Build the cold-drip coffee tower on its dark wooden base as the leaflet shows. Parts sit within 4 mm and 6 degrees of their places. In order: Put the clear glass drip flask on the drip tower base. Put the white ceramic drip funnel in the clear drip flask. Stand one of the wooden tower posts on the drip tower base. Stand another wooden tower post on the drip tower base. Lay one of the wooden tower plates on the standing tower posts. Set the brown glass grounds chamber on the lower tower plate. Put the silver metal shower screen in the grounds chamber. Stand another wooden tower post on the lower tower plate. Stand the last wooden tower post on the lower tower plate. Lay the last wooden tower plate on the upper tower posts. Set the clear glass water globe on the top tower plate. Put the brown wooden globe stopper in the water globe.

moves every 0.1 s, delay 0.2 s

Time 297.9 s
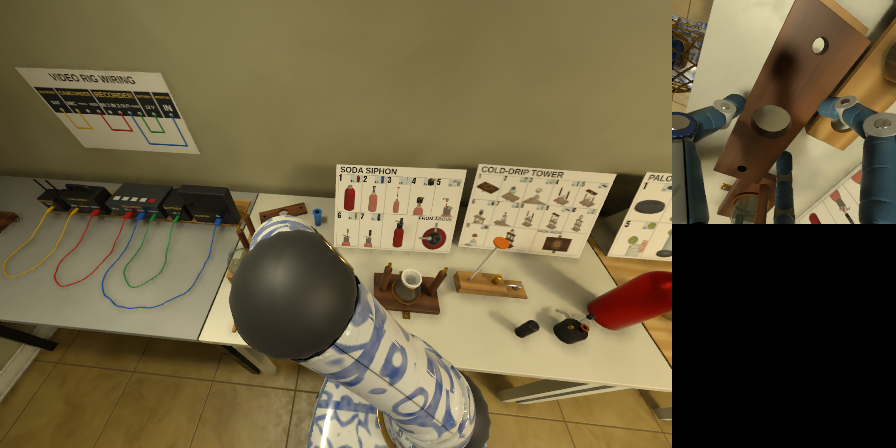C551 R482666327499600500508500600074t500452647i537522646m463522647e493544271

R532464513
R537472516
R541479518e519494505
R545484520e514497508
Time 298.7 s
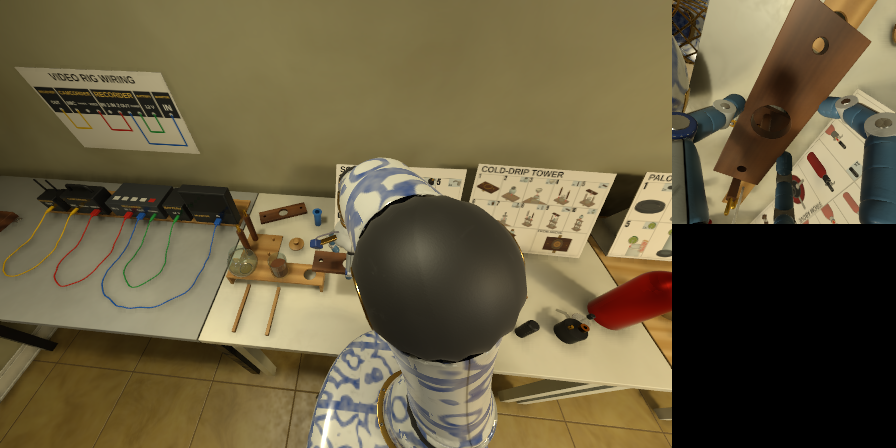C551 R510640340499600500508500600074t500452647i538522646m463522646e515533271

R546491520
R544494519
R540498517500499499500
R527506511
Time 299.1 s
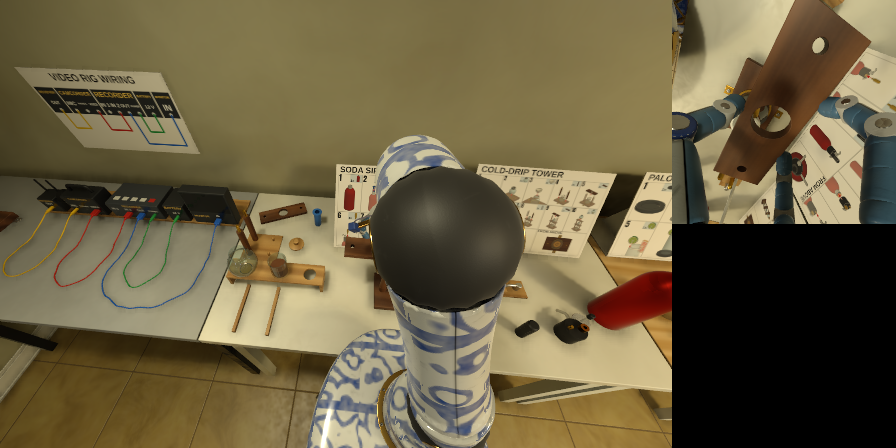C551 R530636349499600500508500600074t500452647i538522646m463522646e518534279

R513513505501500499500
R504510502
hold
hold
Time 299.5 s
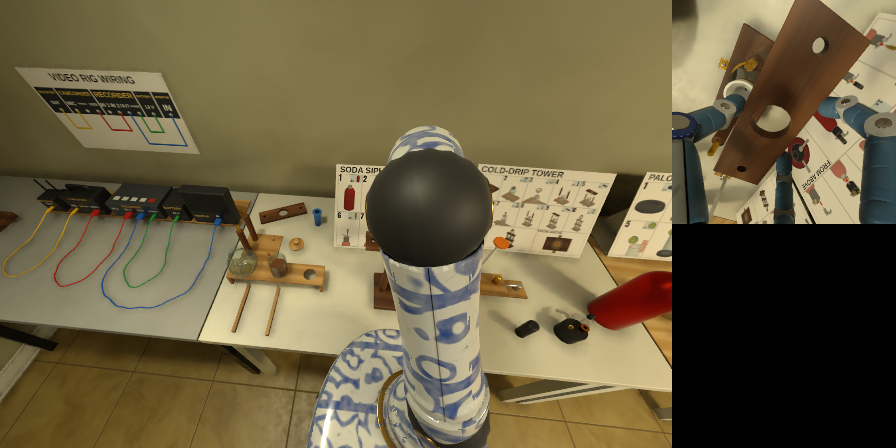C551 R543638355499600500507500600074t500452647i538522646m463522646e517537288

hold
R506501492e500499497
R512503485499500500500e504497495
R516504481
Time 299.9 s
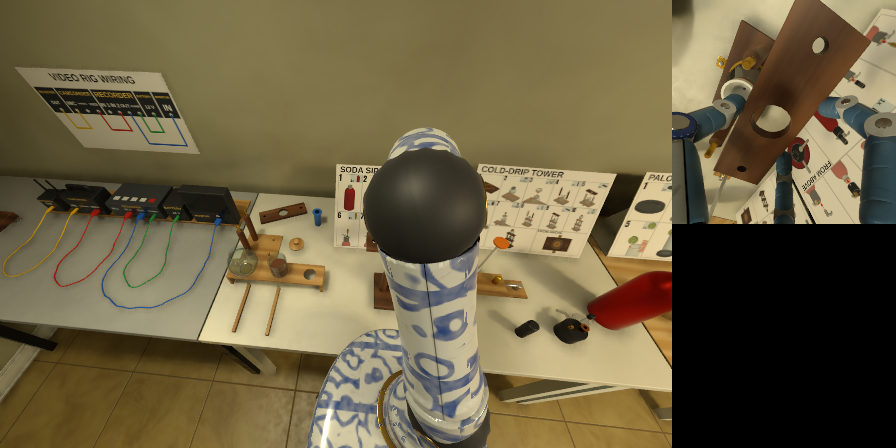C551 R543639355500600500507500600074t500452647i538522646m463522646e517537288

R517504481498500500500
R516505481
R515505484
R510507489
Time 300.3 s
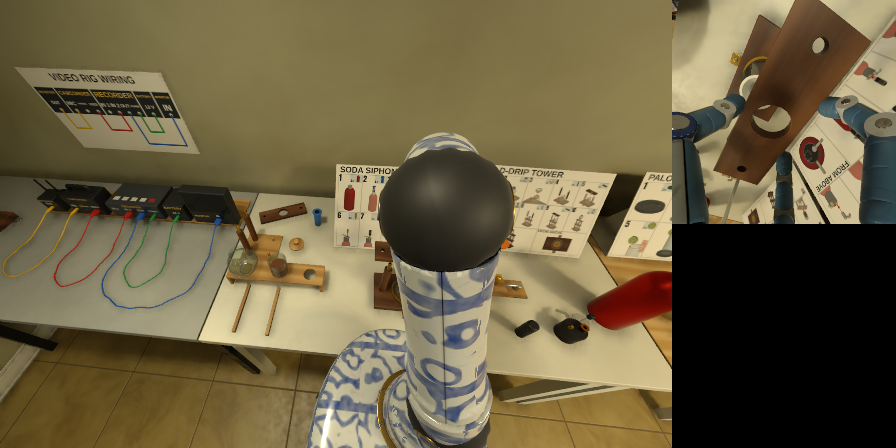C551 R549641347500600499507501600074t500452647i538522646m463522646e520535286

R504509496499500500500
R501509499
R500508500
R500505500
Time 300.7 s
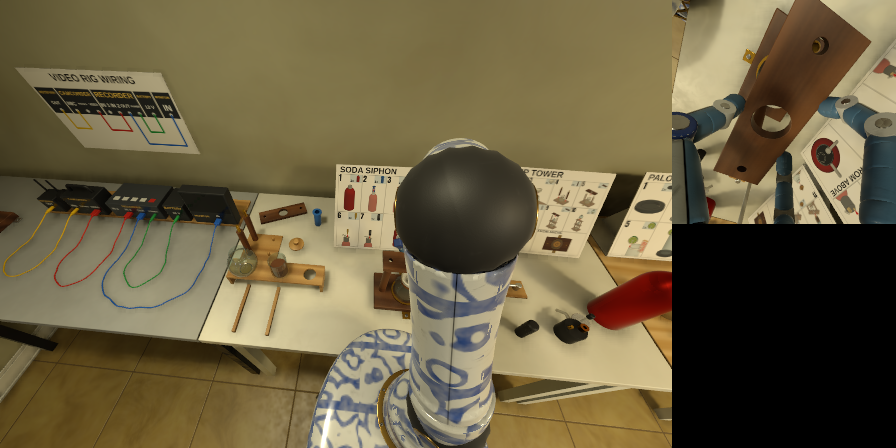C551 R554644343499600498507502600074t500452647i538522646m463522646e523535285

hold
hold
hold
R500506500
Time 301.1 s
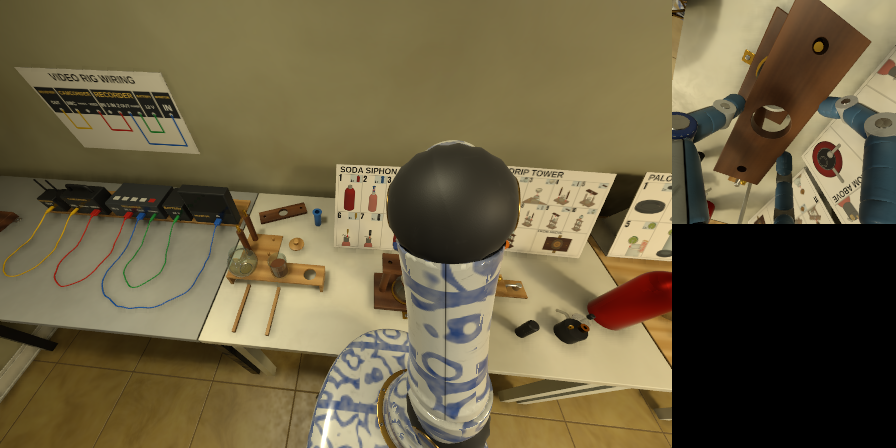C551 R554647343500600497507503600074t500452647i538522646m463522646e522535287

R500512500
R500514500
R500512500
R500507499
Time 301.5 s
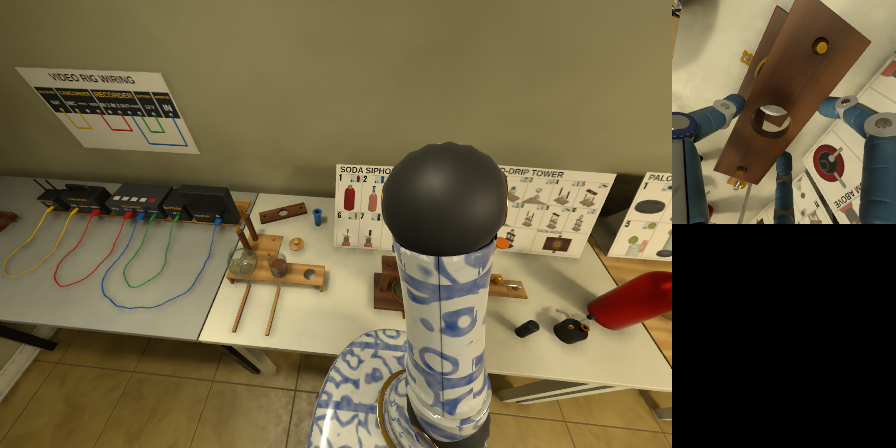C551 R554650343500600497507503600074t500452647i538522646m463522646e521536289

hold
hold
hold
Rt500505499i499497500m500497500
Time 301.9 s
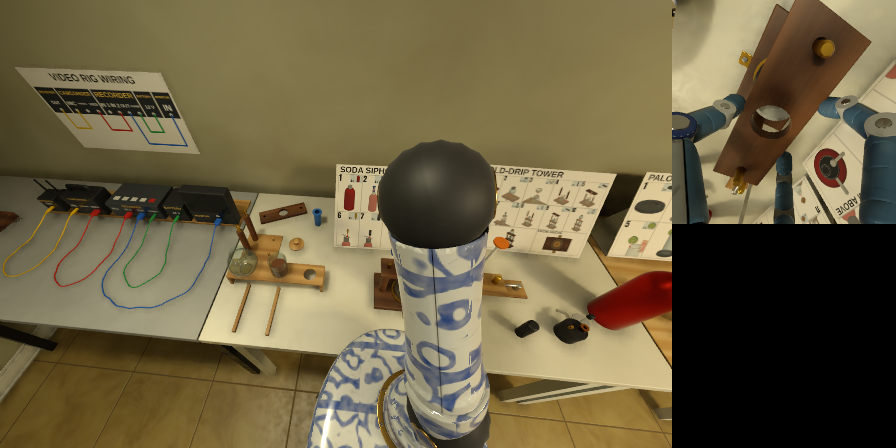C551 R554653343500600497507503600074t500451647i538522646m463522646e521537292

Rt500502500i500499500m500499500
Rt500499500i501500500m499500500
Rt500499500i501501500m499501500
Rt500498500i502501500m498501500
Rt500498500i503501500m497501500
Rt500494500i507503500m493503500
Rt500492500i510505500m490506500
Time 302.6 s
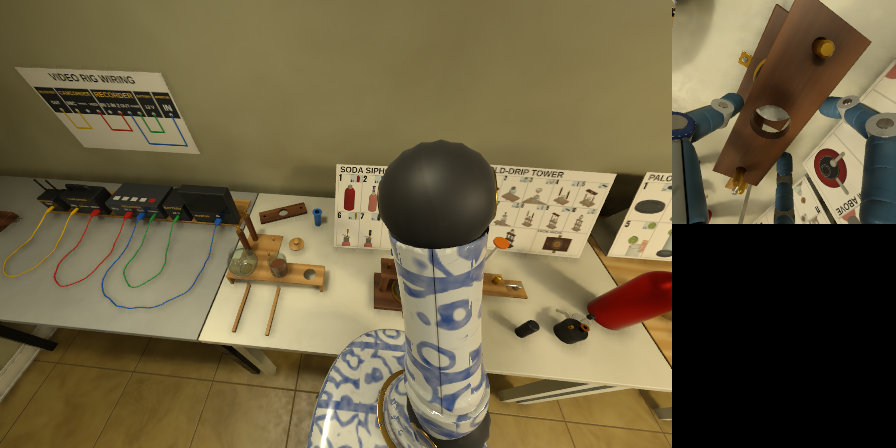C551 R554653342500600497507503600077t500449647i539523646m462523646e521537292

Rt500495500i509505501
hold
Rm497501500
hold
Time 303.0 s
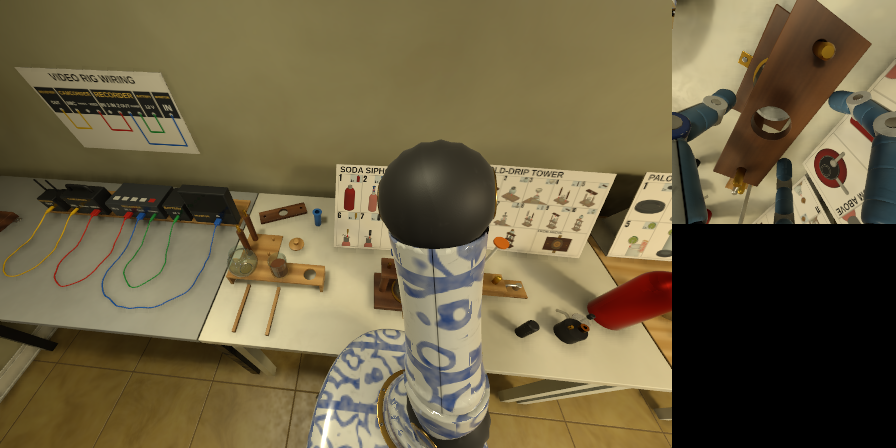C551 R554653342500600497507503600096t500442647i548528646m452528646e521537292

R500498500
R500488501
R496478501e500494484
R481478501500501500500
R464483503500502500500
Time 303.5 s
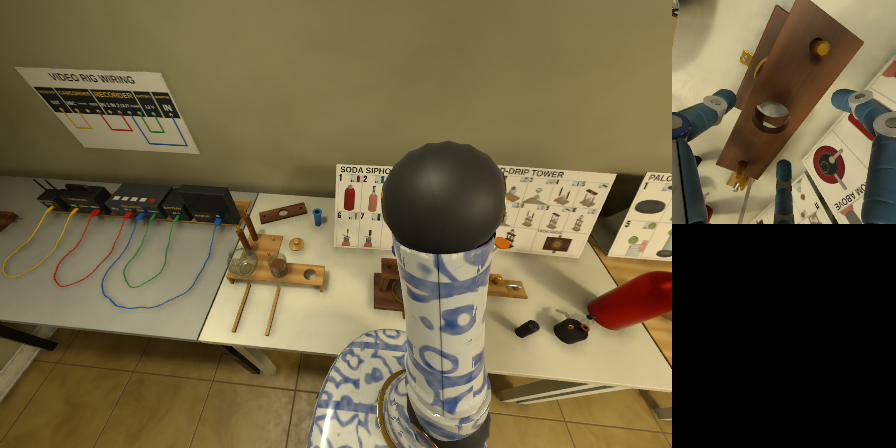C551 R553649343500600498507502600098t500443647i550529647m451528646e521537290

R453491505500503500500
R448498505500503500500
R446500505500503500500e479504493
R447500505500503501500e476506494
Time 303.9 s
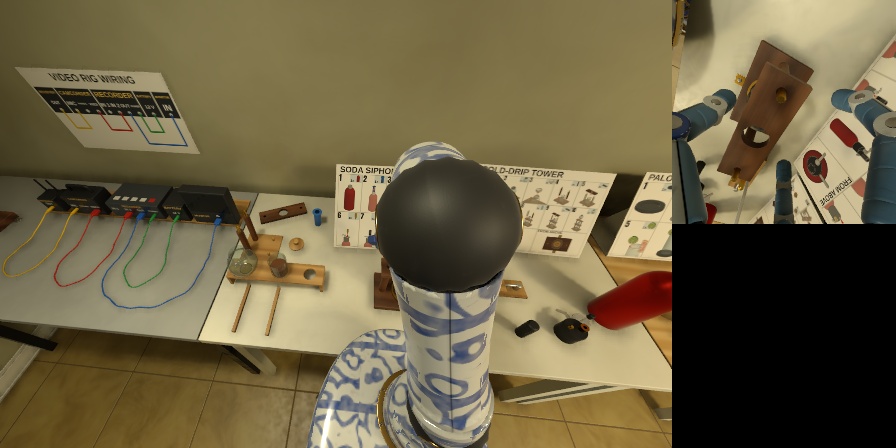C551 R537643344500600498511502599098t500443647i550529647m451528646e519534281

R447501505501503501500
R447501505501503501500
R447500505500503501500
R447500505500503501500
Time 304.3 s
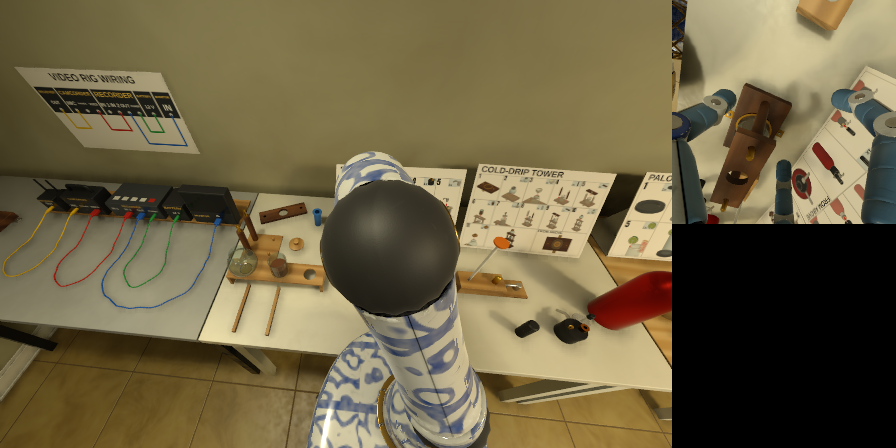C551 R513644346501600499515501599098t500443647i550529647m451528646e509537278

R446501505501503501500e474513497
R446501505501503501500e473515498
R447501505500503501500e476516500
R447501506500503501500e477517501
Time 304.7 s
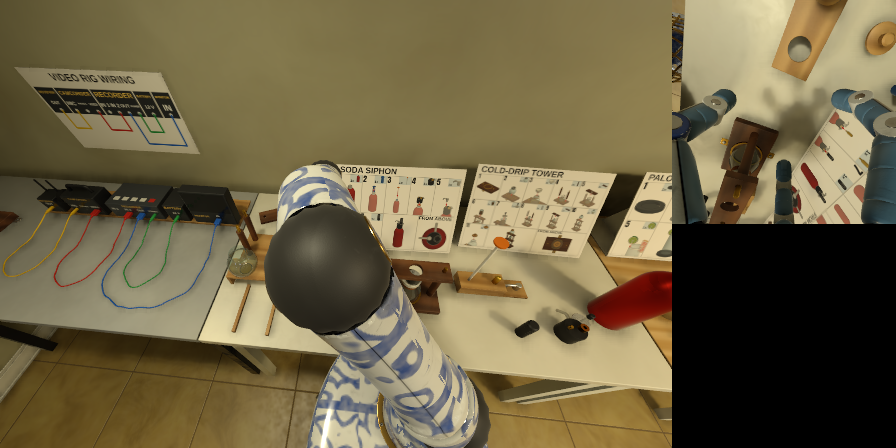C551 R490644347501600499520501598098t500443647i550529647m451528646e498542277

R448501506501503501500e477518502
R448503505501503501500e478519503
R454513505501503501500e478522505
R464523504e480523507
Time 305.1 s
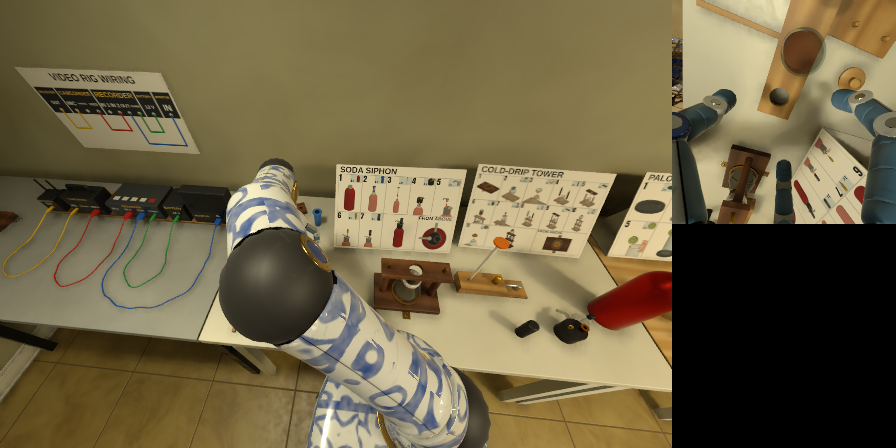C551 R466644349501600500525500597098t500443647i550529647m451528646e487550276

R479525503500501501500
R492522502
R498513501
hold
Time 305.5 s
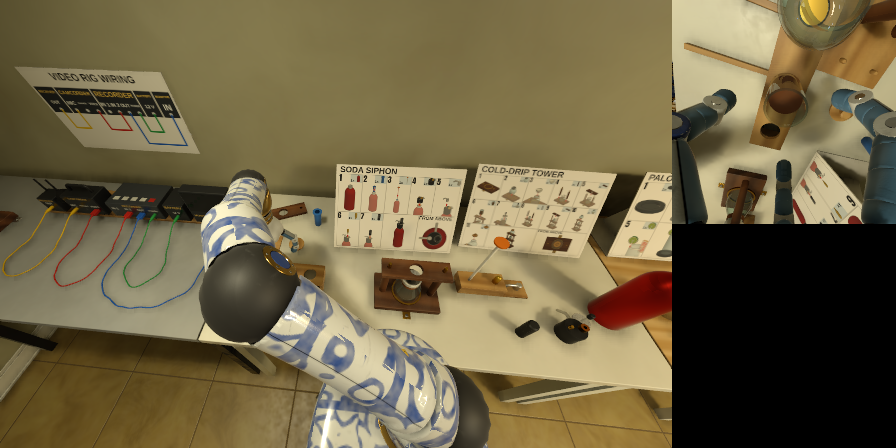C551 R453653350501600500528500596098t500443647i550529647m451528646e478559279

R501500500
hold
hold
hold
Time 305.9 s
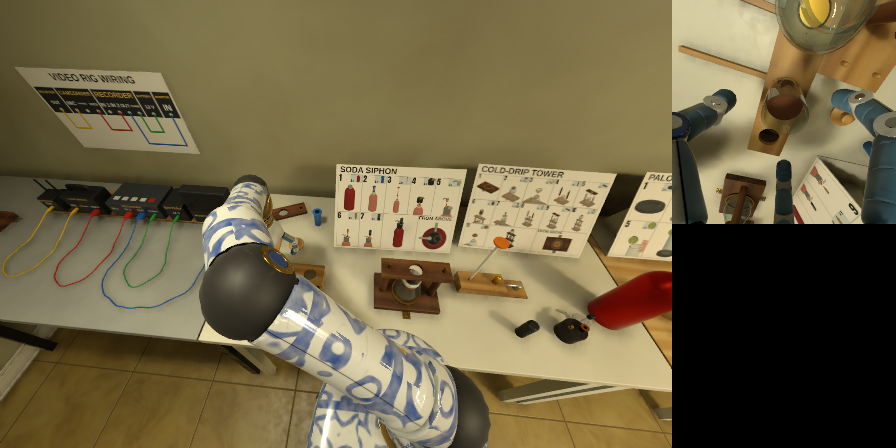C551 R453656350501600500528500596098t500443647i550529647m451528646e477560280

R501510501t500507500i496498500m506497501
R502521502t500511500i491495500m510495501
R502523501t500503500i497498500m504498500
R502519501t500503500i495497500m505497500
R501511499t500503500
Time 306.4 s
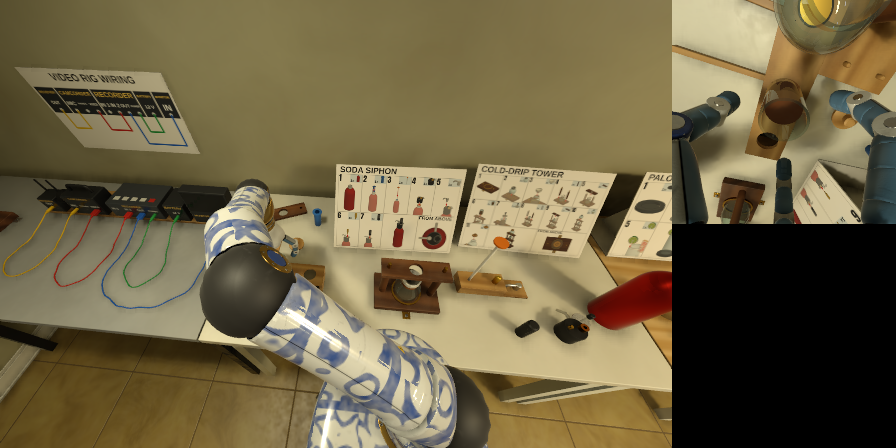C551 R453660351501600500527500596089t500448647i546527647m455526647e476562281

Rt500502500
R500499500t500505499i493496499m507496499
Rt500501500i499500500m501499500
Rt500505499i494497499m505497499
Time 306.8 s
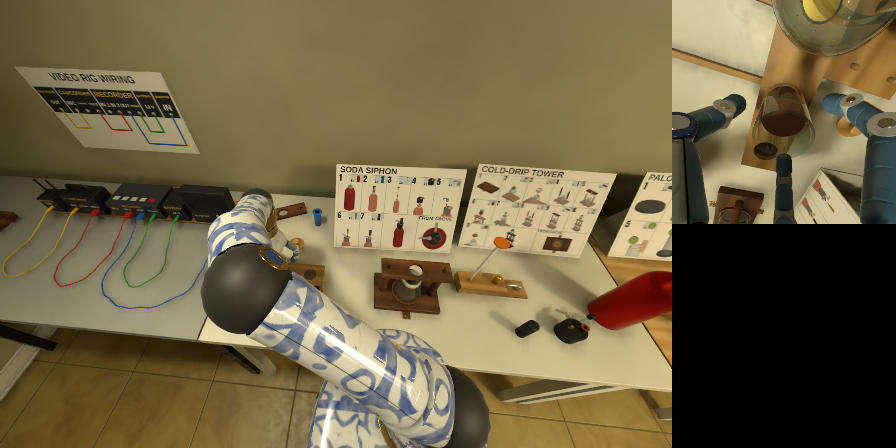C551 R454666351501600500528500596079t500452647i542524647m459524647e475564282

Rt500504500i497498500m503498500
Rt500505500i496497500m504498500
Rt500504501i496498501m504498501
Rt500504500i496498500m504498500
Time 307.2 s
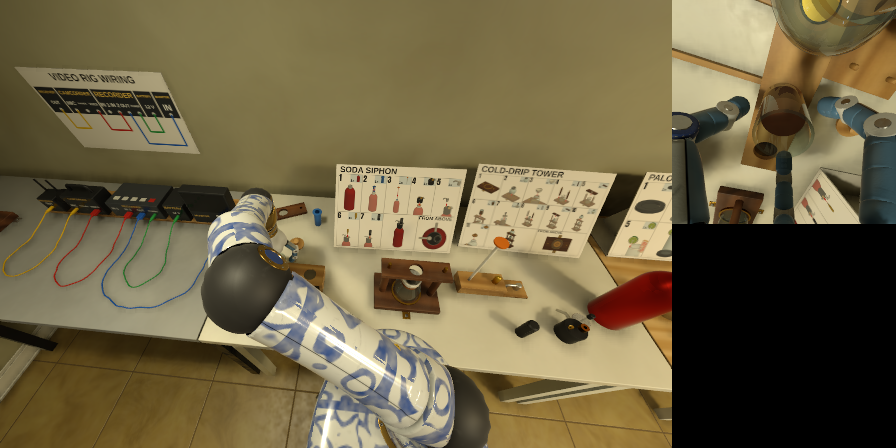C551 R454665351500600500528500596069t500457646i537521646m464521646e475564282

Rt500505500i496498500m504497500
Rt500505500i496497500m505497500
Rt500505500i496497500
Rt500505500i496498500m499500500
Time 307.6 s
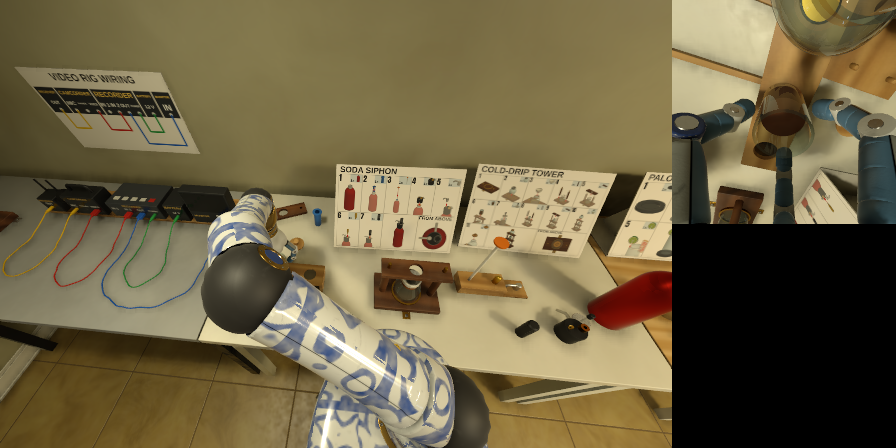C551 R454665351500600500528500596059t500462646i533519647m468518647e475564282

Rt500500501i496498500m499501500
Rt500504499i494497498m507496498
R500500500t500511496i486492495m516491495
Rt500518494i479488491m523487491
Rt500518493i479487490m523487490
Rt500517494
hold
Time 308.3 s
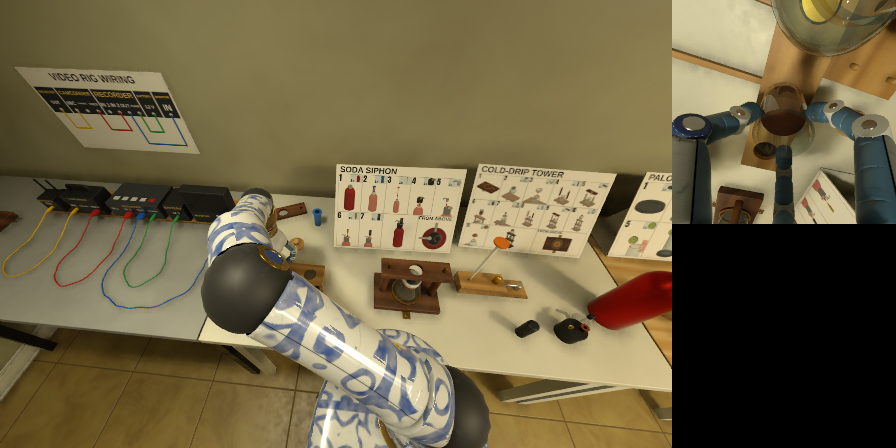C551 R453665351500600500528500596049t500467646i528516646m471517646e475564282

hold
R500490500i479488491
R500480500
R501475500e504491493
R504474500
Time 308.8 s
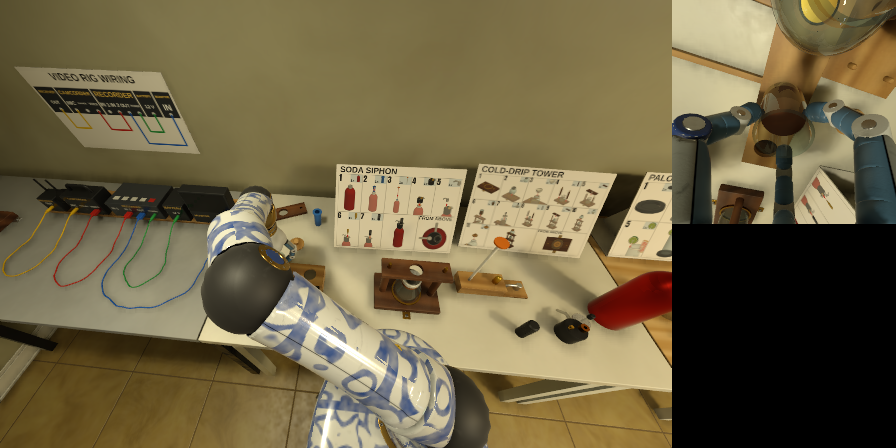C551 R453663351500600500528500596049t500467646i528516646m471517646e476564282

R515473503500498500500
R529473505500495500500
R541476507500493500500
R548480508500492500500
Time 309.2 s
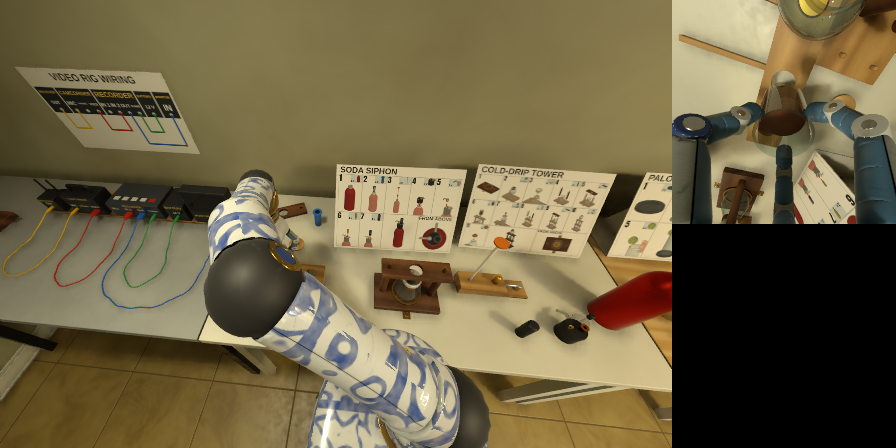C551 R458651352500600500525500597049t500467646i528516646m471517646e480558280

R550482507500492499500e523482503
R551482506500492499500e522484502
R551482505500492499500e524484502
R551482503499491499500e526484502
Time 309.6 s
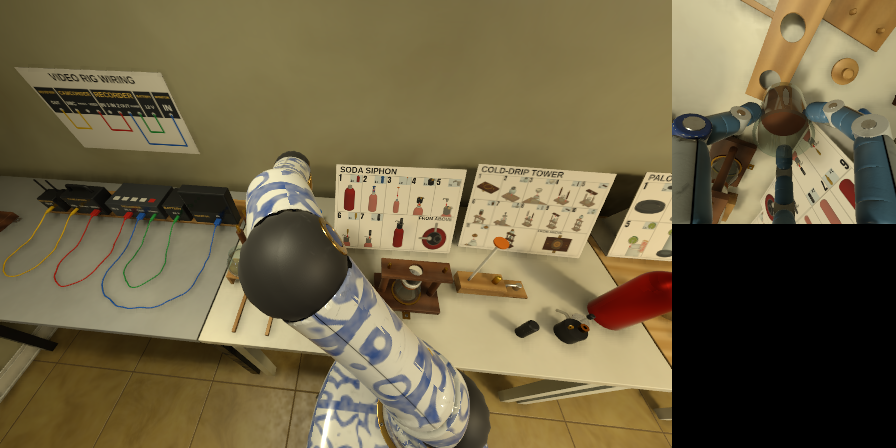C551 R478642355500600501513499599049t500467646i528516646m471517646e490549281

R551481501499491499500e527485501
R551481500500492499500e527485499
R551482498500492499500e528486497
R550482495500491499500e529487495
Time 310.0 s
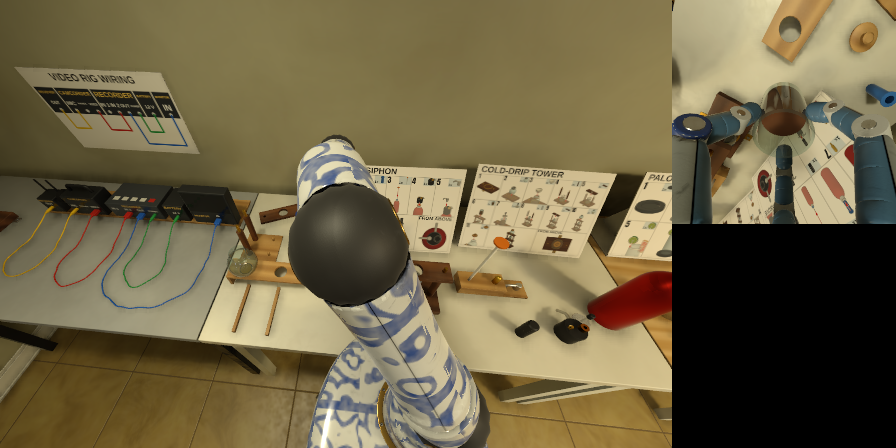C551 R501634357499600500500500600049t500467646i528516646m471517646e502541281

R551482492500491499500e530487492
R550481489500491499500
R549482486499492499500
R548482483499492499500
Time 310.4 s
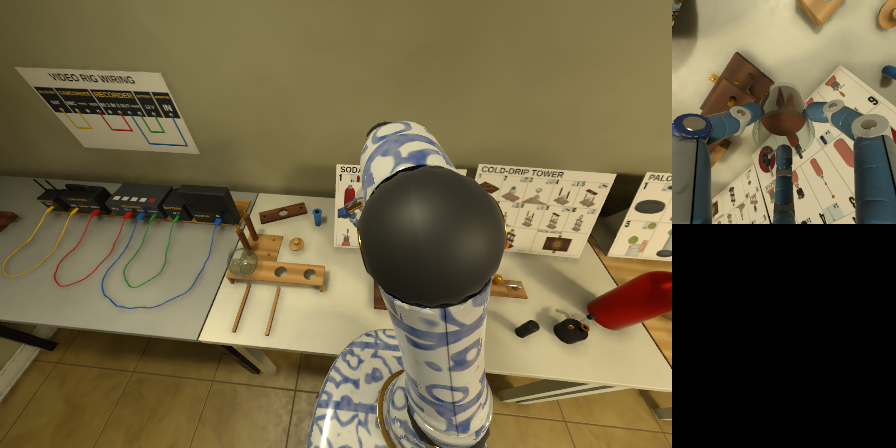C551 R523627354499600501487499599049t500467646i528516646m471517646e516535279

R548483482500491499500
R547485481500491499500
R541497483499492499500
R534511487499493499500
